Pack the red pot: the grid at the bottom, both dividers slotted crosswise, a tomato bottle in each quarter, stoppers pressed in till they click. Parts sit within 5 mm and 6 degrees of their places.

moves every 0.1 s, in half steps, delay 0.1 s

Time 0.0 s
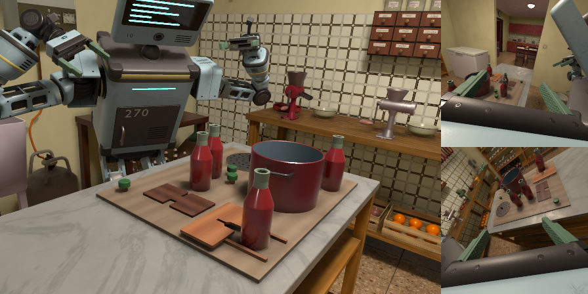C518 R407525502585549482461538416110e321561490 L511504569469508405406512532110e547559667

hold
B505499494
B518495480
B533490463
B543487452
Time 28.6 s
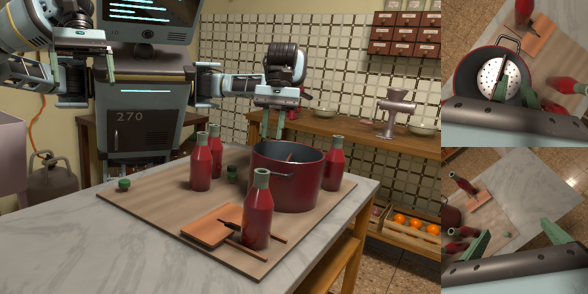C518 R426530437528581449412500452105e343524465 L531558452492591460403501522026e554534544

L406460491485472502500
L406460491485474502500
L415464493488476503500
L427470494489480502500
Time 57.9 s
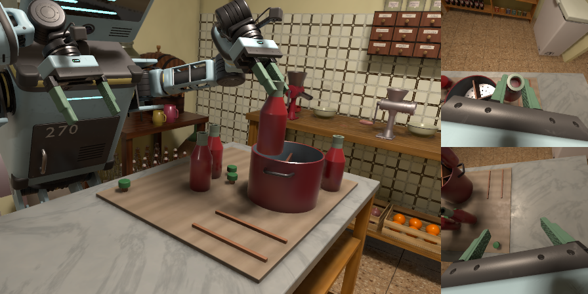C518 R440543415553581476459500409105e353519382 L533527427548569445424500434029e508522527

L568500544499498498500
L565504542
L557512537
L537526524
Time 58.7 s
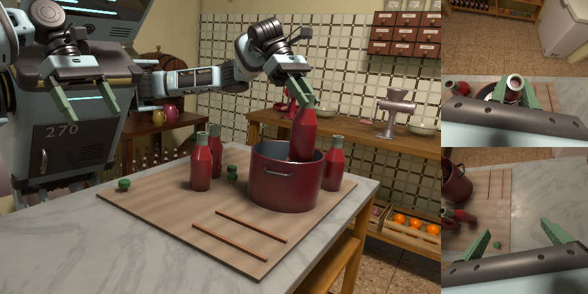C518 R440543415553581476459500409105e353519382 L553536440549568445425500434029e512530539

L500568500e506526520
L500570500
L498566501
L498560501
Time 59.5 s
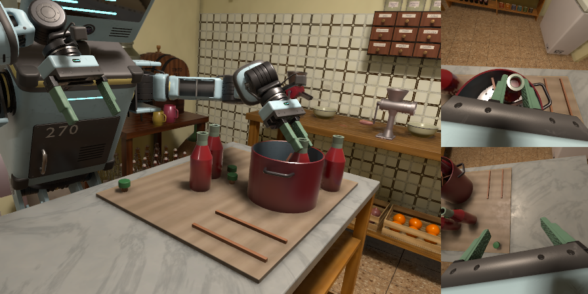C518 R440543415553581476459500409105e353519382 L553562440548568445425500434029e513541545

hold
hold
hold
hold
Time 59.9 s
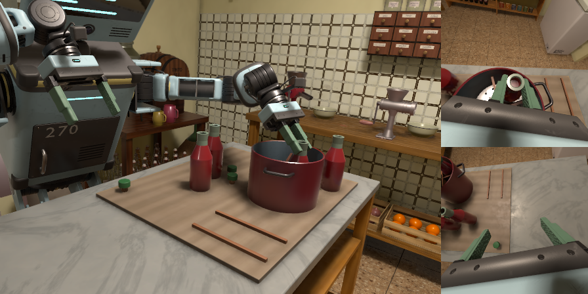C518 R440543415553581476459500409105e353519382 L553563440548568445425500434029e514542545

L500500500502500499521
hold
hold
hold
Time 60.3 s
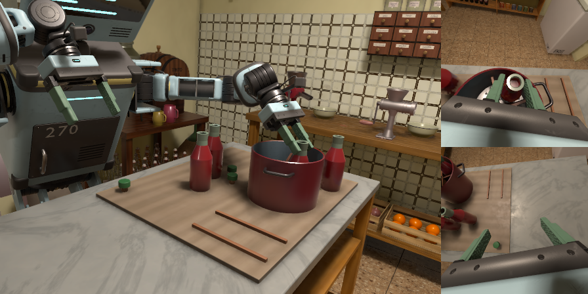C518 R440543415553581476459500409105e353519382 L553563440549568445425501434047e513542545

L499496503
L494486506
L481472515501500502500
L463462524502500503500
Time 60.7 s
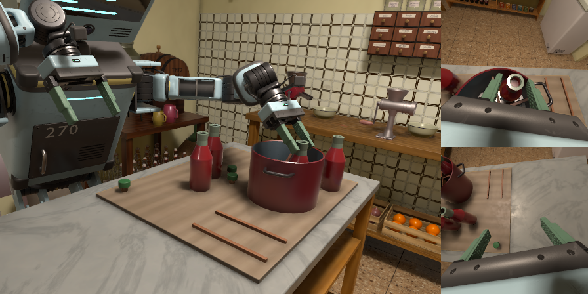C518 R440543415553581476459500409105e353519382 L552561441549568445425501434050e514541545

L438466530505500504500
L412484530509498506500
L399496531511498510510e499482510
L394500532512498511500e499480506
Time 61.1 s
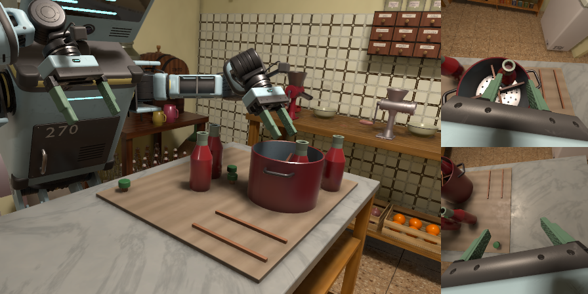C518 R440543415553581476459500409105e353519382 L539555446547572448425501434050e514538549

L394502532512498511500e498480497
L393502530512498511500
L392504531512498511500
L392502531512500511500
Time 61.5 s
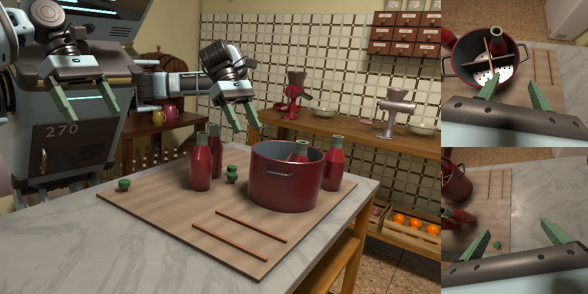C518 R440543415553581476459500409105e353519382 L517555453542579455426500432060e513534549

L399500531511500510500
L408500527511498510500
L427502520510498508500e496482474
L453502511506500506500e495486482
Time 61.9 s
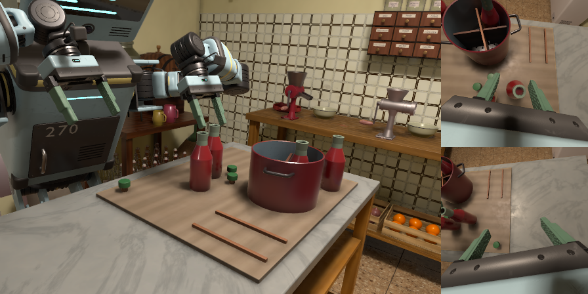C518 R440543415553581476459500409105e353519382 L495555460537585462427501432060e513531544

L474502507e498492494
L490500504501500502500
hold
hold
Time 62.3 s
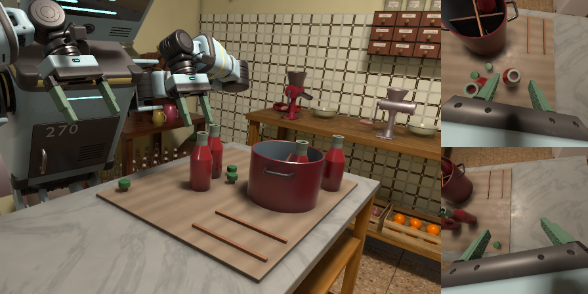C518 R440543415553581476459500409105e353519382 L488555461535587464427501431060e512529542

hold
L502510496
L506522494
L510538489
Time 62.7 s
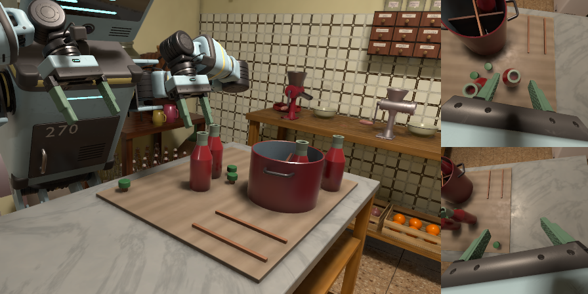C518 R440543415553581476459500409105e353519382 L489557461535587464427501431060e512529542

L515546486501500502500
L513542487
L507528493
L503514498
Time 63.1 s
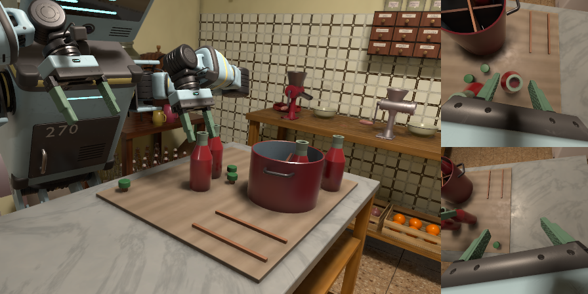C518 R440543415553581476459500409105e353519382 L491565458534587465427500431060e513534542

hold
hold
L500500500500500500460
L500500500500500500460
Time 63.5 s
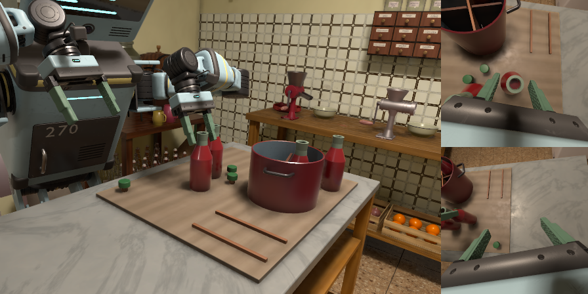C518 R440543415553581476459500409105e353519382 L491566458534587464427500431060e513535542

L500500500500500500460
L500500500500500500460
hold
hold
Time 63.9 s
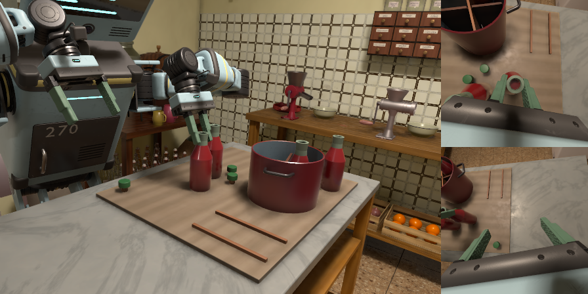C518 R440543415553581476459500409105e353519382 L491566458534587464427500431030e513535542

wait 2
L499488498
L502474496
L510450489
L517428482
L526414469
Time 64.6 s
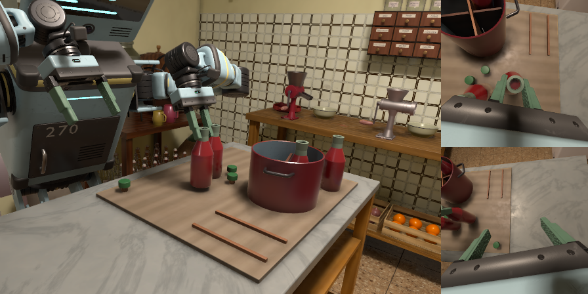C518 R440543415553581476459500409105e353519382 L492562457534587465427500432030e512533541

L535412459497502499500
L546414457
L552416460499502498500
L562424467499502498500
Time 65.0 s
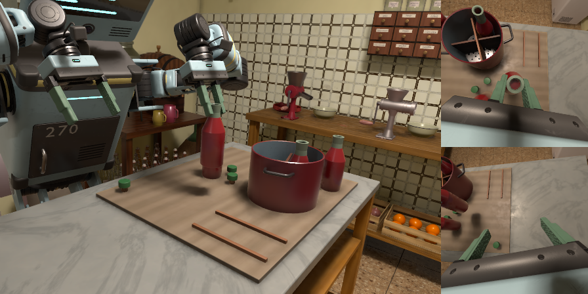C518 R440543415553581476459500409105e353519382 L500544449533587464427500432030e510525535

L575434476
L590452488497502499500
L597468500
L590488511
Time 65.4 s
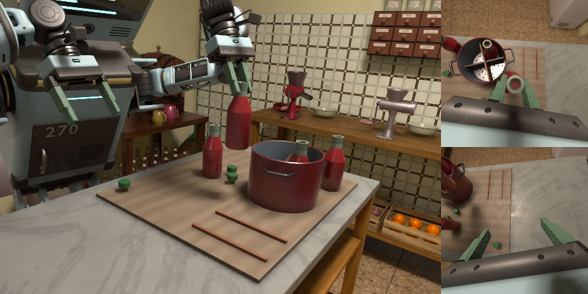C518 R440543415553581476459500409105e353519382 L517530444533587464426500433030e508520531

L577500517499502498500
L555506515
L533504510
L513500506
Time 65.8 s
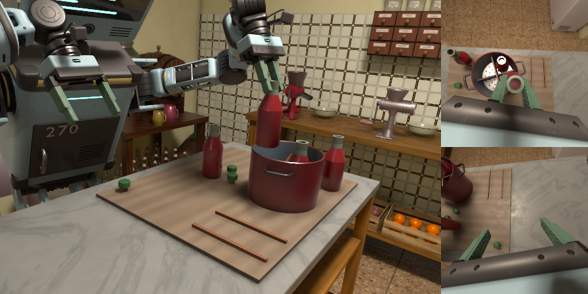C518 R440543415553581476459500409105e353519382 L533529446533587463425500434030e509521533

hold
hold
hold
hold
L498508501501500502500
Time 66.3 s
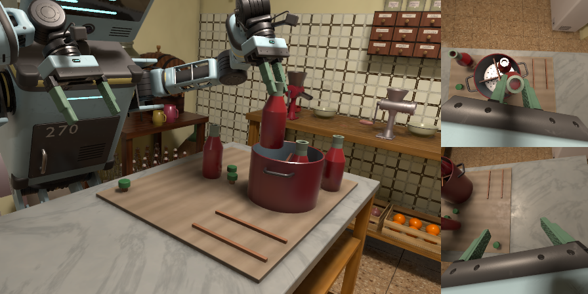C518 R440543415553581476459500409105e353519382 L535530447533587463425500434030e509521534

L498522501
L498536501
L500546500502500499500
L500558500
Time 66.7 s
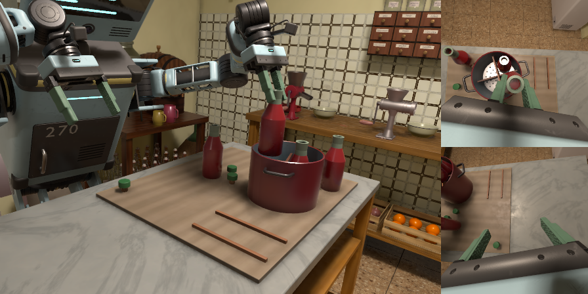C518 R440543415553581476459500409105e353519382 L535536447532587463425500434030e510524535

L498568501
L499574503
L499572503
L498566501
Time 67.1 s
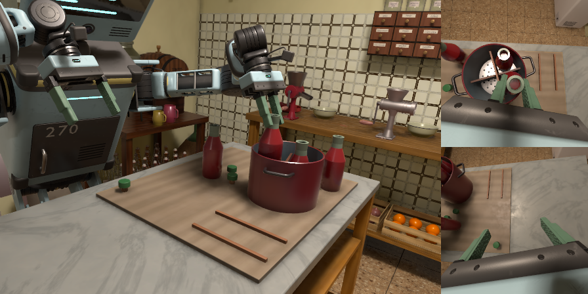C518 R440543415553581476459500409105e353519382 L535552447533587464425501434030e512532538

L498556501
L498538501
L498520501
L498506501
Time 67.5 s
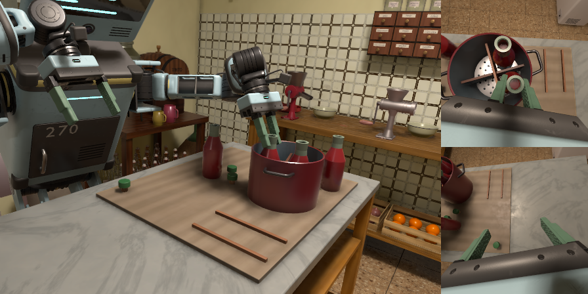C518 R440543415553581476459500409105e353519382 L535563447532587464425501434030e513538541

hold
hold
L500498500
L500500500500500500520
hold
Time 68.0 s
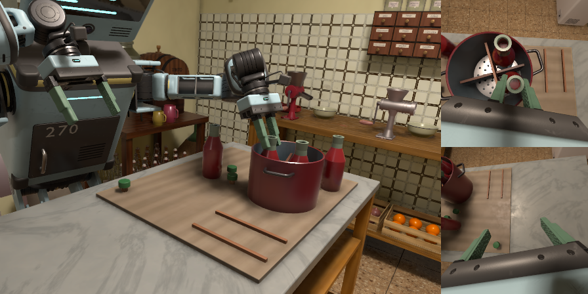C518 R440543415553581476459500409105e353519382 L535563447532587464425500434030e513539541

hold
hold
L500500500
L498490501
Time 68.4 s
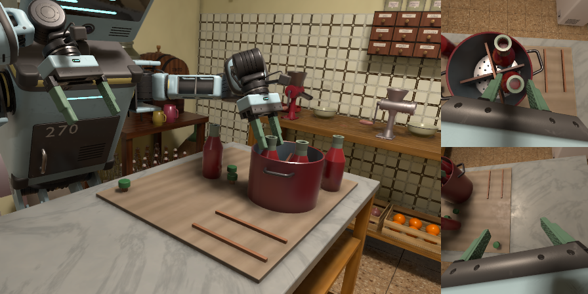C518 R440543415553581476459500409105e353519382 L535563447532587463425500434050e513539541

L493478507
L481462519501500502500
L467454533
L448468552504498502500
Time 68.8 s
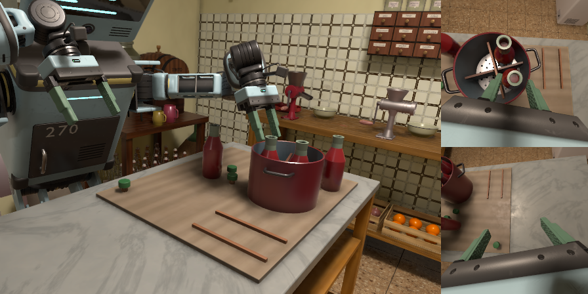C518 R440543415553581476459500409105e353519382 L532557450532588464425500434050e513537542

L430490568506498506510
L424498574507498507500
L422500575507498507500
L421500574506498506500e500492545
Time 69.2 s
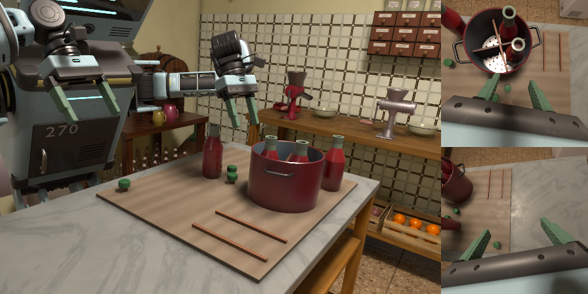C518 R440543415553581476459500409105e353519382 L517554464529590468426500433060e513535551

L423502573506498506500e495486544
L430502568506498506500e495492534
L438500559506498506500e496492527
L455500541506498506500e498494515
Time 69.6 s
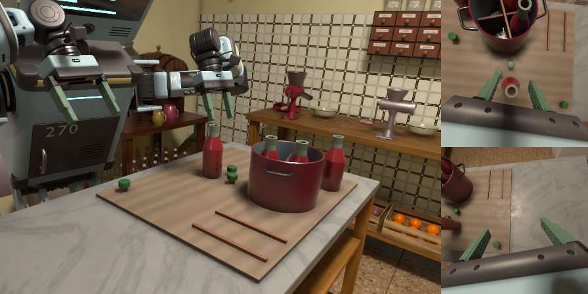C518 R440543415553581476459500409105e353519382 L501554479527592471427500432060e513534561

L474502526
L489502512
hold
hold
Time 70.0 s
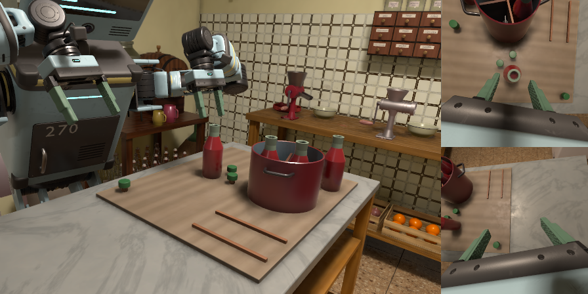C518 R440543415553581476459500409105e353519382 L496554484526593473427500431060e512533564

hold
Re503508501 L502512496e501514494
L504524495
L509540492
L511548491
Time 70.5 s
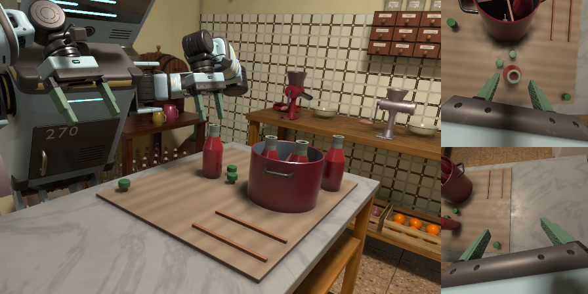C518 R440544415553582476459500409105e354520382 L496557484525593474427500431060e512536563

L509546492
L506530494
L502514496
hold
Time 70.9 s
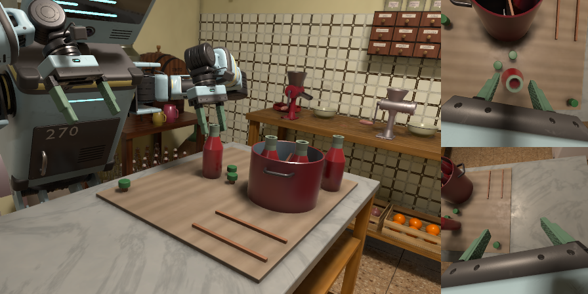C518 R440543415553581476459500409105e354520382 L498566482525593474427500431060e513540564

L500500500
L500500500500502500460
L500500500500502500460
L500500500500500500460
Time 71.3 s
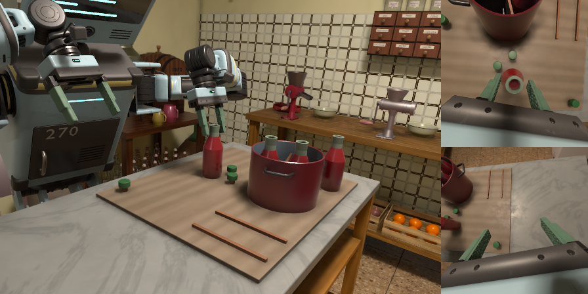C518 R440543415553581476459500409105e354520382 L498566482525593473427500432046e513540564

L500500500500498500461
hold
hold
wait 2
L502488499
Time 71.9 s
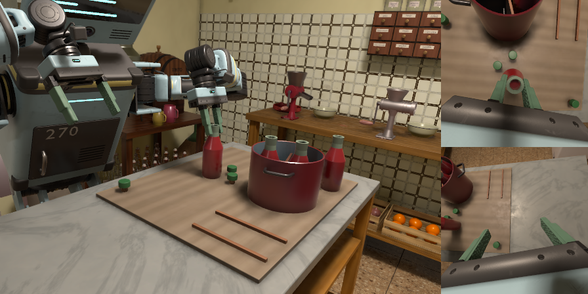C518 R440543415553581476459500409105e354520382 L498566482525593474427500431030e513540564

L502474499
L505448497
L511424495e496462483
L521406492500498500500e495444484
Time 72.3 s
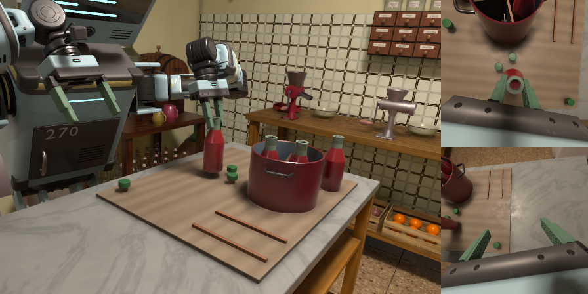C518 R440543415553581476459500409105e354520382 L499559481525593474427500431030e513538562

L532400487499494498500e491432489
L543404482499494498500e486428490
L556412476497494499500e484434486
L570428472497494499500e488456474
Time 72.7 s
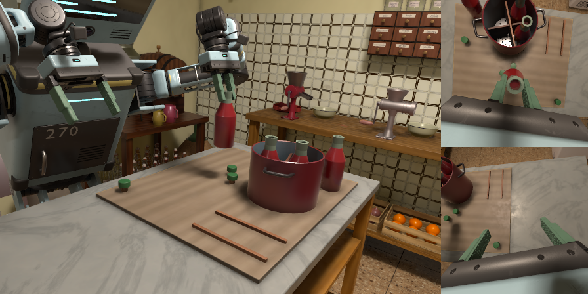C518 R440543415553581476459500409105e354520382 L507539478526593475430501429030e511524559

L583448466499492498500e494476464
L592472463500492500500e498490459
L594488462500492500500e498494459
L587498466499492498500e498496459
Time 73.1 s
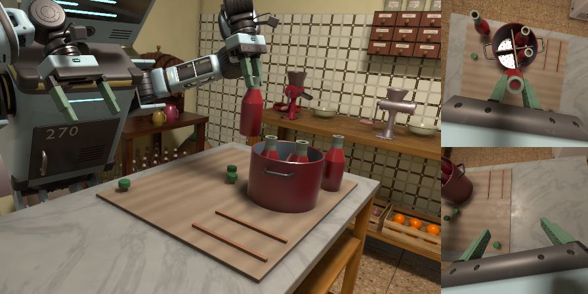C518 R440543415553581476459500409105e354520382 L526530471527593477434500425030e509518552

L575498469499494498500e496496460
L554500477499496498500e496496472
L534500486
L514500496499498498500
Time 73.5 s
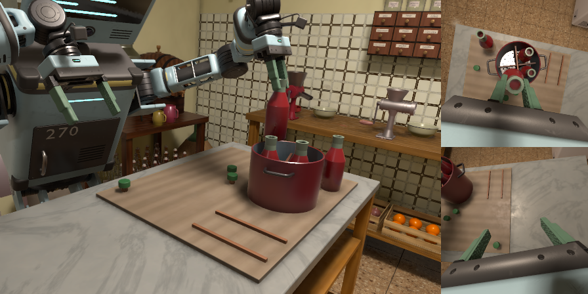C518 R440543415553581476459500409105e354520382 L541530465529593477437501422030e509516544

L502498499
hold
hold
hold
L498510501501500502500
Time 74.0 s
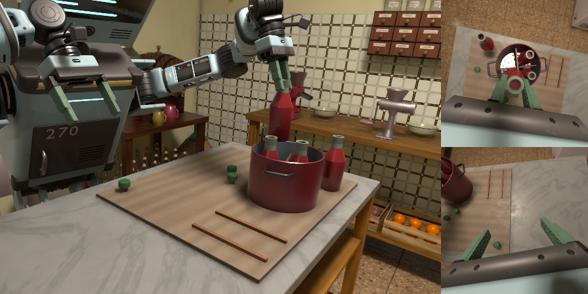C518 R440543415553581476459500409105e353520382 L542530465529593477437501422030e508516543

L498522501
L499536503
L499544503
L499558503
